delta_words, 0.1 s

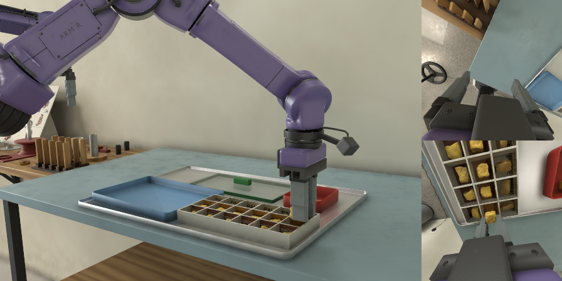R 160 272 777, 0 100 0, 59 0 80, 20. L -454 97 1299, 0 100 0, 95 0 -33, 94. Base. Camera 327, -1 17 99, 100 3 0

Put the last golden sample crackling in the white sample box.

R down 2 tipaway 0 close 2 L right 0 B500500500
